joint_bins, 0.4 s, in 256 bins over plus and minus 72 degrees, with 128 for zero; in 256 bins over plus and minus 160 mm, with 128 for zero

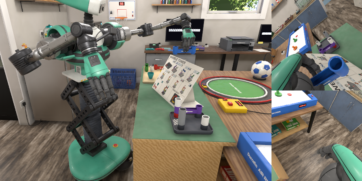R joints 78 63 -48 92 -110 91 -123, 560 -349 1074, -8 33 -94, 85 -47 -24, 96, tips 15 -12 123, 21 106 124, 4 106 125, -13 107 122, -28 104 102. L joints 110 76 -87 79 117 -81 -46, 510 423 1099, 0 0 -100, -64 77 0, 21, tips 15 -28 124, 24 -63 125, 7 -64 125, -10 -43 56, -22 -42 51. Torso joints 256. Base. Camera 1053 -800 1338, -57 72 -38, 78 62 0

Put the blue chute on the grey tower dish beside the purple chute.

128 128 128 130 128 129 129 255 128 128 128 128 128 128 128 128 128 128 128 128 128 128 128 128 129 128 128 129 128 127 16 128 130 129 128 128 128 128 128 128 128 128 128 128 128 128 128 171 70 128
